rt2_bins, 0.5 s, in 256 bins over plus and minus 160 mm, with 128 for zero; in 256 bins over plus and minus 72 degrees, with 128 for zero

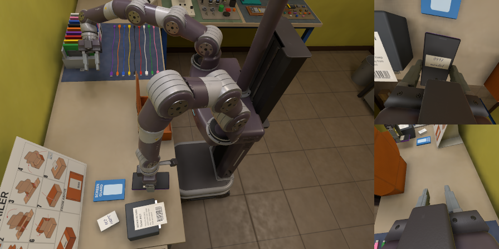R 582 -244 943, 0 79 -62, 100 0 0, 40. L 342 286 829, -1 -1 -100, -9 -100 1, 72. Base. Camera 327 606 1709, -16 -54 -83, -99 14 10

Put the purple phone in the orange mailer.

0 128 128 128 128 128 128 147 96 66 152 128 128 87 73 128 128 128
